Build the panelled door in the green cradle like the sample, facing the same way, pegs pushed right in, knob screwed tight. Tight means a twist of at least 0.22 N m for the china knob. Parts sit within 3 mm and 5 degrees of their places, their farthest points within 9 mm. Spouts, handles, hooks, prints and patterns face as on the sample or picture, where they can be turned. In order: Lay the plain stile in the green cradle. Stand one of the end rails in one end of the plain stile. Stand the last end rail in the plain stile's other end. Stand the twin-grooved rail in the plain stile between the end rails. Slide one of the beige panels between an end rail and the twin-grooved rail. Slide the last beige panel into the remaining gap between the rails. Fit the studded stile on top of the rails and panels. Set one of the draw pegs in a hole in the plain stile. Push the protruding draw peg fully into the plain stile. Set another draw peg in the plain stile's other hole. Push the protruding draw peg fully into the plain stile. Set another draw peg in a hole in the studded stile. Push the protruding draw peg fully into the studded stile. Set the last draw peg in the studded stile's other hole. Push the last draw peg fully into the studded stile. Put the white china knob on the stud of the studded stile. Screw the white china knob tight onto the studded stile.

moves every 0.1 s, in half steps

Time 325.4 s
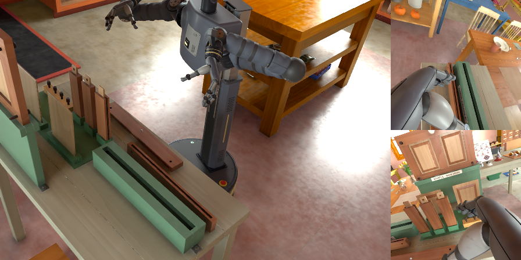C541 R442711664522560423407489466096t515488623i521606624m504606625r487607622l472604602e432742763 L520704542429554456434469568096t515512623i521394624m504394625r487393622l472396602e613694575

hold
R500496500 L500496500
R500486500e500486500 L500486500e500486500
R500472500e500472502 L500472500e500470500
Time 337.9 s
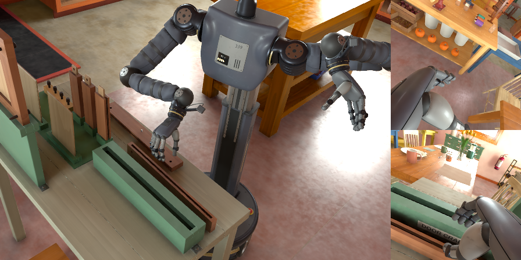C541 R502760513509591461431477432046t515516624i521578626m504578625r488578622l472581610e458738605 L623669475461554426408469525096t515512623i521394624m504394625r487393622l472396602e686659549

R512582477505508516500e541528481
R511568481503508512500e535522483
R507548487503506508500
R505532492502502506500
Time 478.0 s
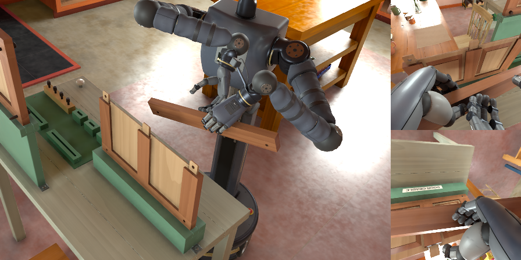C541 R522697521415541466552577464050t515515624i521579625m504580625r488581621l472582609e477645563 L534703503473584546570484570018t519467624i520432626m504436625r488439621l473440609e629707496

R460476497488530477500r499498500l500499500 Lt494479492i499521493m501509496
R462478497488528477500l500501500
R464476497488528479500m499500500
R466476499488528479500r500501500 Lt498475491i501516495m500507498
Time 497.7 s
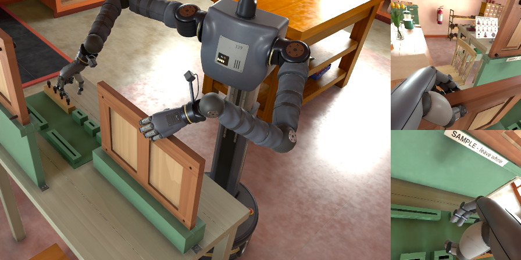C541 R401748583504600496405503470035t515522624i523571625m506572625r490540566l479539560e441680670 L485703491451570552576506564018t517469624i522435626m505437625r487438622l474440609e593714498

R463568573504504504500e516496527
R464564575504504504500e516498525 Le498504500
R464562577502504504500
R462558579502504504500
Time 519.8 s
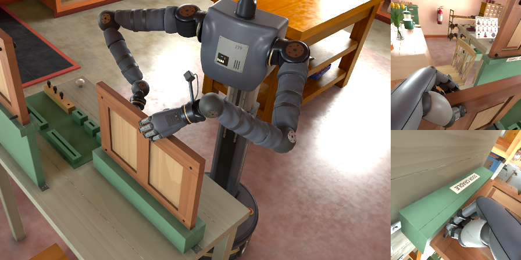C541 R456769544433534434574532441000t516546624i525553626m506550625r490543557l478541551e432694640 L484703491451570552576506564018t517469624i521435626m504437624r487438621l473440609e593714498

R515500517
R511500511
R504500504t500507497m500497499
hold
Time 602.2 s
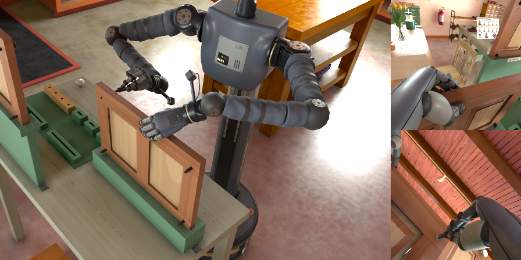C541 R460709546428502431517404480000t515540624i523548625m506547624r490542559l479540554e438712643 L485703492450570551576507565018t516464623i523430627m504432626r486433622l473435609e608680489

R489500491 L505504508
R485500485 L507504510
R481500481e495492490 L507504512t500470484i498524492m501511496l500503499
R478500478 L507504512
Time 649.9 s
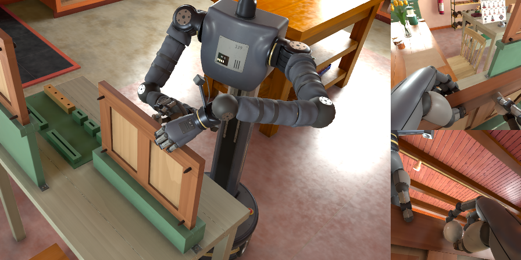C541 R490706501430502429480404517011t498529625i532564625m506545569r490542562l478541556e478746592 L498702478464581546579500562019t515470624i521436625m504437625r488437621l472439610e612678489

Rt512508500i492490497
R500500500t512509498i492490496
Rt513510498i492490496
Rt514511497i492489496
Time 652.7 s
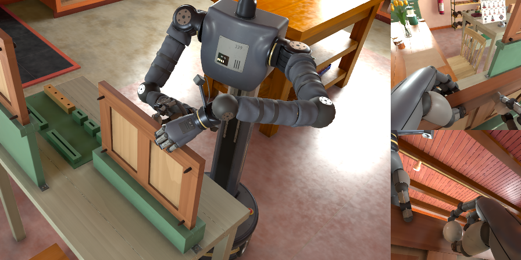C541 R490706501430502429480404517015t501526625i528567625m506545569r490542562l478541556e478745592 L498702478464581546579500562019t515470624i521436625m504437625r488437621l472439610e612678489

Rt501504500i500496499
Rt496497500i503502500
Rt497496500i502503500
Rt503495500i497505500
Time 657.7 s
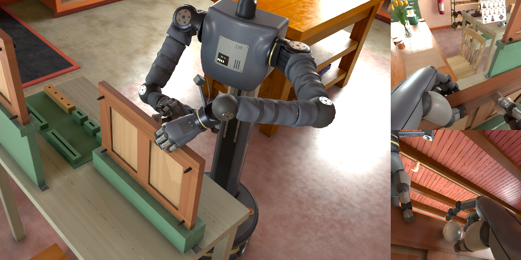C541 R491706502428500430481404519012t494528624i535566625m507544568r490540562l479540555e479746591 L498702478464581546579500562019t515470624i521436625m504437625r488437621l472439610e612678489

Rt511514500i492486497m500500501
Rt513509501i493490498l501500501
Ri493490497m500500501
Rt513508500i492490497
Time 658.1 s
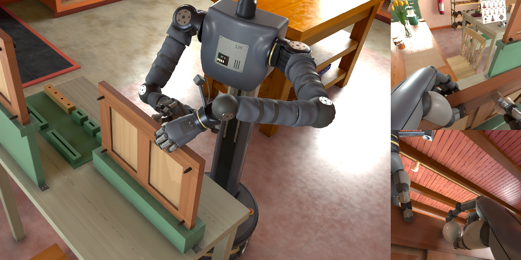C541 R491706502428500430481404519008t498531625i533564625m506544569r490540563l479540556e479746591 L498702478464581546579500562019t515470624i521435625m504436625r488437621l472439610e612678489

Rt513509498i491491496m500500501
Rt514509497i490491496r500500501
Rt515511497i490490496
Rt515512496i491489496
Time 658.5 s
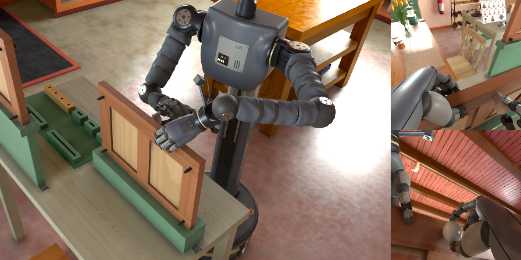C541 R491706502428500430481404519017t505525625i524569625m506544570r490540564l479540557e479746591 L498702478464581546579500562019t515470624i521436625m504437625r488437621l472439610e612678489

Rt514514496i493487496
Rt511515496i495486497
Rt505500500i496501500
Rt503498499i498503500
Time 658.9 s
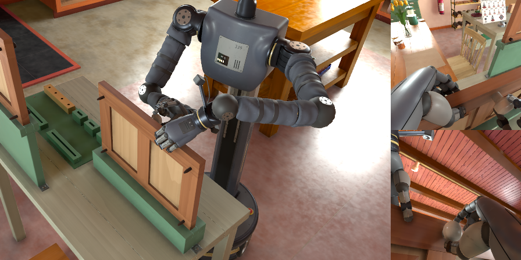C541 R491706502428500430481404519021t516522625i514572625m507544570r490540564l479540557e479746591 L498702478464581546579500562019t515470624i521436625m504437625r488437621l472439610e612678489

Rt501496500i499504500
Rt497497500i503503500
Rt488500500i511500500
Rt481506500i518495500
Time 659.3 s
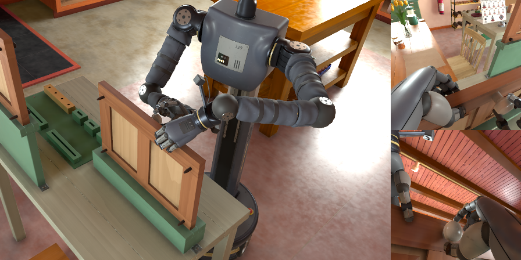C541 R491706502428500430481404519026t514519625i516576625m507544570r490540564l479540557e479746591 L498702478464581546579500562019t515470624i521436625m504437625r488437621l472439610e612678489

Rt481510499i518491500
Rt489510499i510490500 Li500512496r499501500
Rt500512500i500489499
Rt509514500i493487497
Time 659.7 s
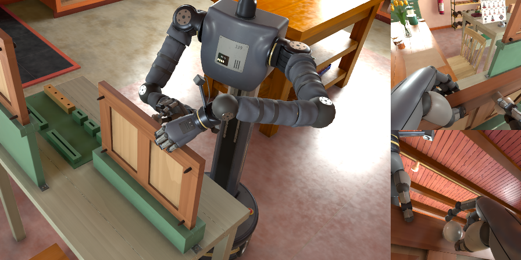C541 R491706502428500430481404519009t495530624i535565625m507544570r490540564l479540557e479746591 L498702478464581546579500562019t515470624i521435625m504437625r487437621l472439610e612678489

Rt511514500i492487496
Rt513509501i493490497
Rt513508500i492490497
Rt514508499i491491497
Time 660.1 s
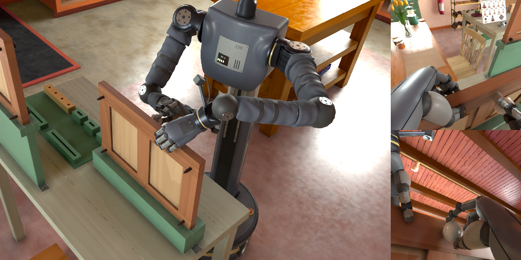C541 R491706502428500430481404519010t498530625i532565625m507544570r490540564l479540557e479746591 L498702478464581546579500562019t515470624i521435625m504437625r487437621l472439610e612678489

Rt515509498i491490496
Rt515510497i491490496
Rt515512497i491489496
Rt514514496i492488496
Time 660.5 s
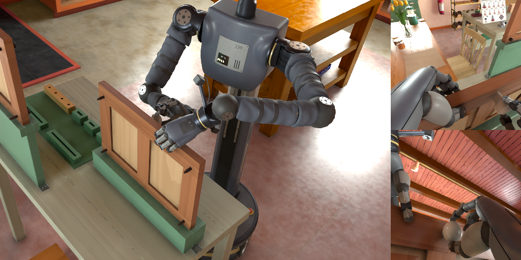C541 R491706502428500430481404519018t508524625i523570626m507544570r490540564l479540557e479746591 L498702478464581546579500562019t515470624i521436625m504437625r487437621l472439610e612678489

Rt512515496i494487497
Ri497486497
Rt503498499i497502500
Rt501495500i498505500
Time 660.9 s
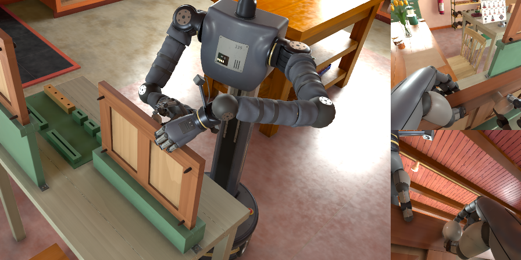C541 R491706502428500430481404519020t516523625i515572625m507544570r490540564l479540557e479746591 L498702478464581546579500562019t515470624i521436625m504437625r487437621l472439610e612678489

Rt499496500i500504500
Rt492498500i508502500
R500500500500502500500t483503500i516497500
Rt480508500i520492500
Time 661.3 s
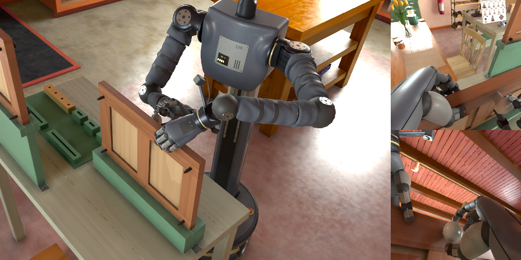C541 R491706502428500431481404519025t508519625i523575626m507544570r490540564l479540557e479746591 L498702478464581546579500562019t515470624i521436625m504437625r487437621l472439610e612678489

Rt485511499i513490500
Rt496511499i503489499
Rt506513500i495487498
Rt511514500i492486497
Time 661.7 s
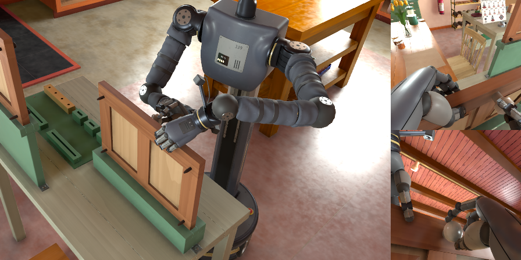C541 R491706502428500431482404519009t495530624i534564625m507544570r490540564l479540557e479746591 L498702478464581546579500562019t515470624i521436625m504437625r487437621l472439610e612678489

Rt513509501i493490497 Lt501480494r500502499
Ri493490497
Rt514508499i492491496
Rt514509498i491491496
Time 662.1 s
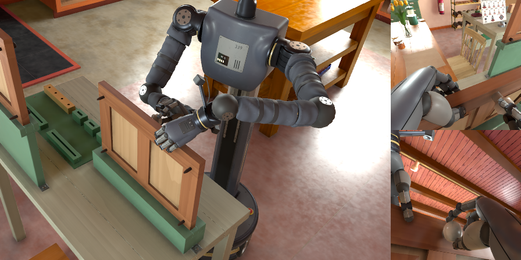C541 R491706502428500431482404519010t498530625i532565626m507544570r490540564l479540557e479746591 L498702478464581546579500562019t515470624i521436625m504437625r487438621l472439610e612678489

Rt515509497i490490496
Rt515511497i490490496
Rt515513496i491488496
Rt514515496i493487496
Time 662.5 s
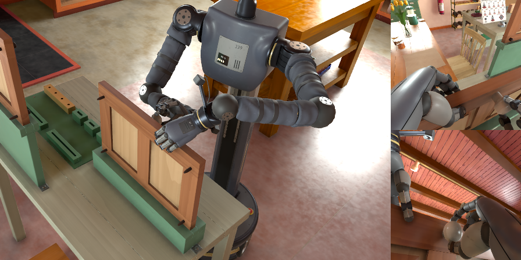C541 R491706502428500431482404519019t509523625i521571625m507544570r490540564l479540557e479746591 L498702478464581546579500562019t515471625i521436625m504437625r487438621l472439610e612678489

Ri496486497
Rt504500500i496501500
Rt502497500i498504500
Rt501496500i499504500
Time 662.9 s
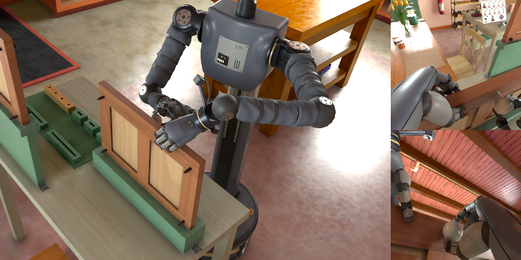C541 R491706502428500431482404519022t516522625i514574625m507544570r490540564l479540557e479746591 L498702478464581546579500562019t515471625i521436625m504437625r487438621l472439610e612678489

Rt495497500i504502500
Rt486501500i513499500
Rt480506500i519494500
Rt482510499i517491500
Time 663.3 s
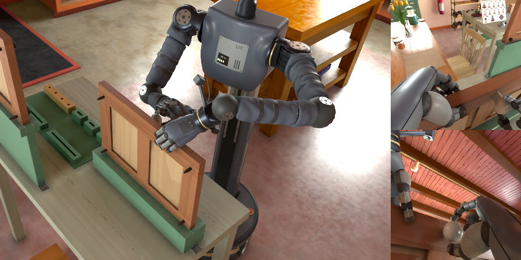C541 R491706502428500431482404519023t503521625i527574626m507544570r490540564l479540557e479746591 L498702478464581546579500562019t515471625i521436625m504437625r487438621l472439610e612678489

Rt492511499i508490500
Rt503513499i499488498
Rt510514500i492486497
Rt513510501
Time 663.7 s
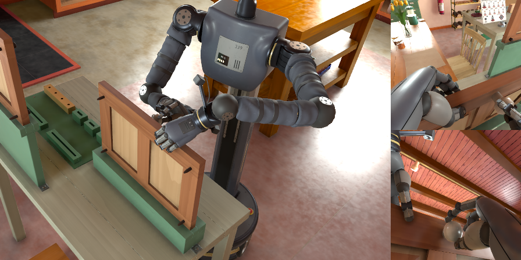C541 R491706502428500431481404519007t496531624i534563625m507544570r490540564l479540557e479746591 L498702478464581546579500562019t515471625i521436625m504437625r487438621l472439610e612678489

Ri493490497
Rt513508500i492491497
Rt513509499i491491497
Rt514509497i490491496
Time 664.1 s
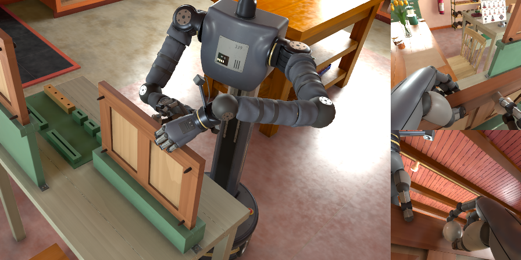C541 R491706502428500431482404519012t501528625i530566626m507544570r490540564l479540557e479746591 L498702478464581546579500562019t515471624i521436625m504437625r487438621l472439610e612678489

Rt515511497i491490496
Rt515512496i491489496
Rt513514496i492488496
Rt511515496i494486497
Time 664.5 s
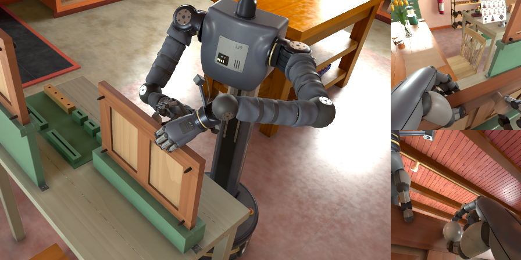C541 R491706502428500431482404519019t512523625i518571625m507544570r490540564l479540557e479746591 L498702478464581546579500562019t515471625i521436625m504437625r487438621l472439610e612678489

Rt505500500i496501500 Lt502479493
Rt503498499i498503500
Rt501496500i499504500
Rt498497500i502503500
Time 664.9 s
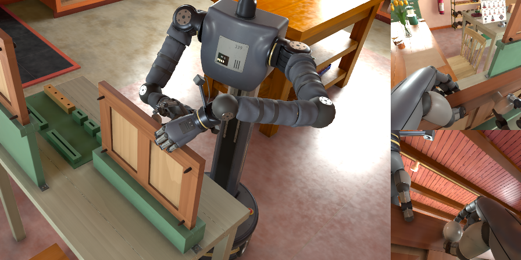C541 R491706502428500431482404519024t517521625i514575625m507544570r490540564l479540557e479746591 L498702478464581546579500562019t515471624i521436625m504437625r487438621l472439610e612678489

Rt490499500i510501500
Rt482504500i517496500
Rt481509499i519491500
Rt487511499i511490500
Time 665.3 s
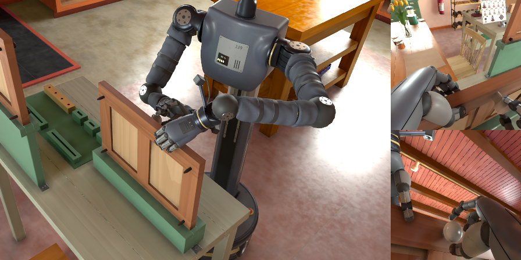C541 R491706502428500431482404519020t499523625i531572626m507544570r490540564l479540557e479746591 L498702478464581546579500562019t515471624i521436625m504437625r487438621l472439610e612678489

Rt498512500i502489499
Rt508514500i494487497
Rt511514500i492486497
Rt513509500i493490497
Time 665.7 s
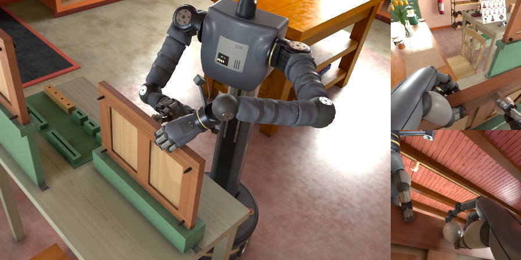C541 R491706502428500431481404519008t496531624i534563625m507544570r490540564l479540557e479746591 L498702478464581546579500562019t515471624i521436625m504437625r487438621l472439610e612678489

Rt513508500i492490497
Rt514508499i491491496
Rt514509498i491491496
Rt515510497i491490496
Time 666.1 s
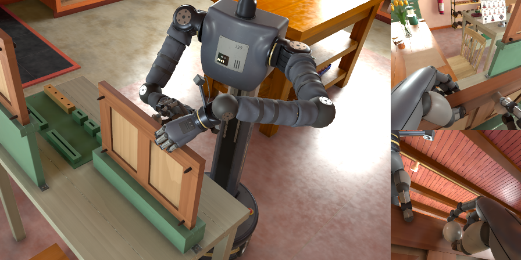C541 R491706502428500431482404519014t502527625i529567625m507544570r490540564l479540557e479746591 L498702478464581546579500562019t515471624i521436625m504437625r487438621l472439610e612678489

R500500500t515512497i491489496
Rt514513496i491488496
Rt512515496i492487496
Rt510516496i496486497
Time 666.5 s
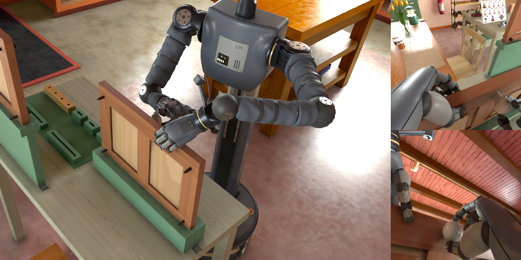C541 R491706502428500431482404519019t512523625i519571625m507544570r490540564l479540557e479746591 L498702478464581546579500562019t515471624i521436625m504437625r487438621l472439610e612678489

Rt504499500i497502500
Rt502496499i499505500
Rt500496500
Rt493498500i506502500
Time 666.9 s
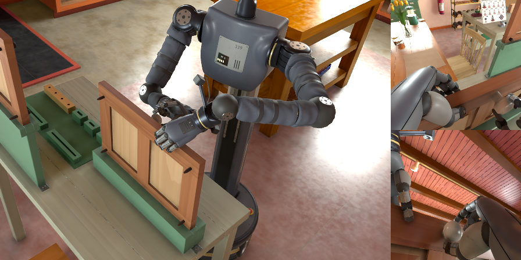C541 R491706501428500431482404519025t517520624i514575625m507544570r490540564l479540557e479746591 L498702478464581546579500562019t515470624i521436625m504437625r487438621l472439610e612678489

Rt484502500i514498500
Rt479508500i519493500
Rt483510499i515491500
Rt494511499i506490499
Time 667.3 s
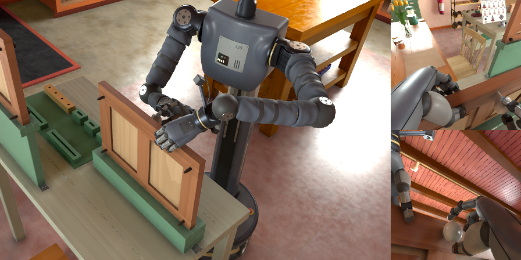C541 R491706501428500431482404519020t498523625i531572625m507544570r490540564l479540557e479746591 L498702478464581546579500562019t515470624i521436625m504437625r487438621l472439610e612678489

Rt505513500i497488498
Rt511514500i492486497
Rt513509501i493489498
Ri493490498
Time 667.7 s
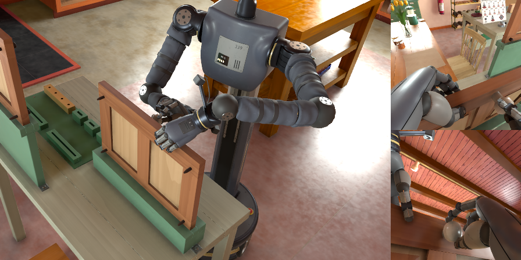C541 R491706502428500431481404519008t496531625i533564625m507544570r490540564l479540557e479746591 L498702478464581546579500562019t515470624i521436625m504437625r487438621l472439610e612678489

Rt513508500i492490497
Rt514509498i491490496
Rt515509498i491490496
Rt515511497i490490496
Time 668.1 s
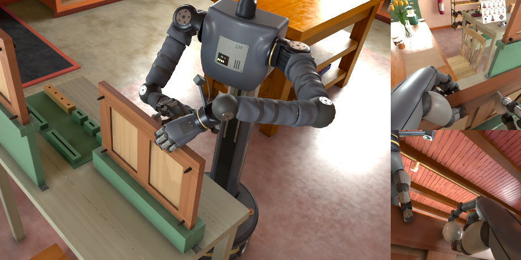C541 R491706502428500431482404519015t502526625i527568626m507544570r490540564l479540557e479746591 L498702478464581546579500562019t515470624i521436625m504437625r487438621l472439610e612678489

Rt515512496i491489496
R500500500t514514496i492487496
Rt512515496
Rt505500500i496501500
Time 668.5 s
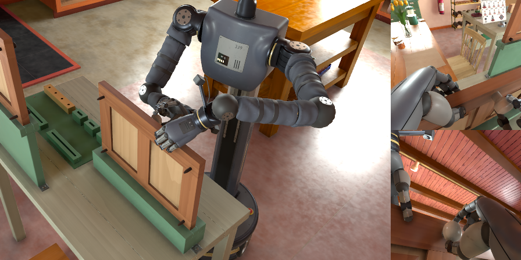C541 R491706502428500431482404519020t514523625i515571625m507544570r490540564l479540557e479746591 L498702478464581546579500562019t515470624i521436625m504437625r487438621l472439610e612678489

Rt503498499i499503500
Rt502496499i499505500
Rt497497500i503503500
Rt488500500i511500500
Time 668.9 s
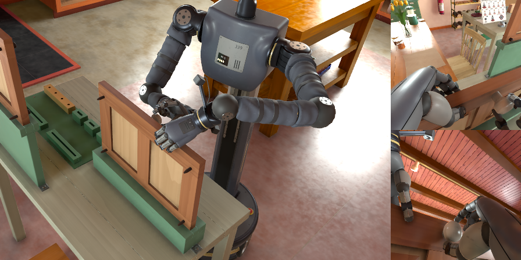C541 R491706501428500431482404519026t516519624i515576625m507544570r490540564l479540557e479746591 L498702478464581546579500562019t515470624i521436625m504437625r487438621l472439610e612678489

Rt481506500i518494500
Rt481510499i518491500
Rt489511500i509491500
Rt500512500i500489499
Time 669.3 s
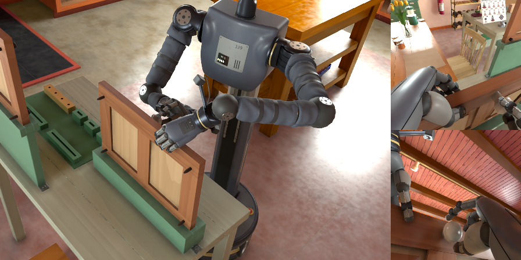C541 R491706501428500431482404519016t495525624i534569626m507544570r490540564l479540557e479746591 L498702478464581546579500562019t515470624i521436625m504437625r487438621l472439610e612678489

Rt509514500i493486497
Rt511514500i492486497
Rt513509501i493490497
Rt514508500i493491497
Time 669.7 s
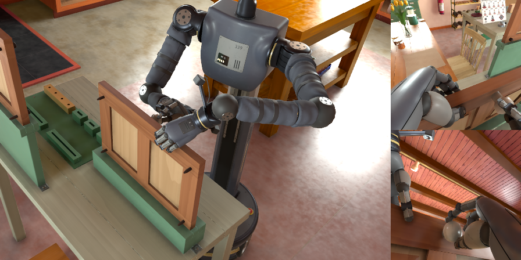C541 R491706502428500431482404519008t496531625i533564626m507544570r490540564l479540557e479746591 L498702478464581546579500562019t515470624i521436625m504437625r487438621l472439610e612678489

Rt515508499i492491496
Rt515509498i491491496
Rt514510497i490490496
Rt514512496i490489496
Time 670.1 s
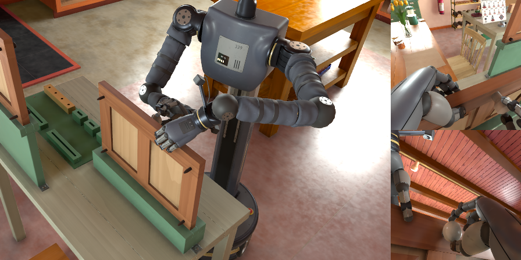C541 R491706502428500431482404519016t504526625i526569625m507544570r490540564l479540557e479746591 L498702478464581546579500562019t515470624i521436625m504437625r487438621l472439610e612678489

Rt514513496i491488496
Rt513515496i494487497
hold
Rt503499500i498502500
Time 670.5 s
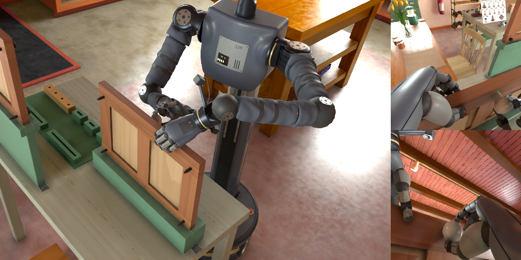C541 R491706502428500431482404519020t516523625i515571625m507544570r490540564l479540557e479746591 L498702478464581546579500562019t515470624i521436625m504437625r487438621l472439610e612678489

Rt502496500i499505500
Rt499496500i500505500
Rt492498500i508502500
Rt483503500i516497500
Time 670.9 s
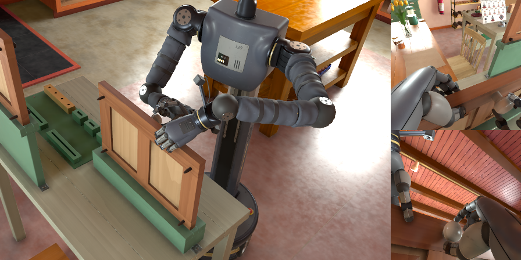C541 R491706501428500431482404519026t514519625i516576625m507544570r490540564l479540557e479746591 L498702478464581546579500562019t515470624i521436625m504437625r487438621l472439610e612678489

Rt480508499i520491500
Rt485510499i513490500
Rt496511499i503490499
Rt506513500i495488498
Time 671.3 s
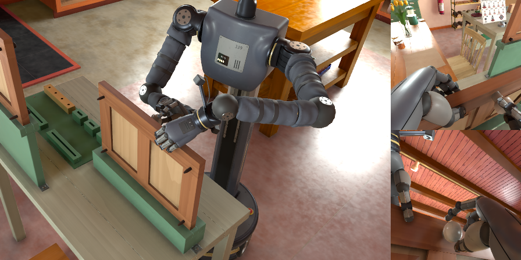C541 R491706502428500431482404519011t494529624i535566625m507544570r490540564l479540557e479746591 L498702478464581546579500562019t515470624i521436625m504437625r487438621l472439610e612678489

Rt511515500i492486497 Lr501502500
Rt513509501i493489497
Ri493490497
Rt514508500i492491497
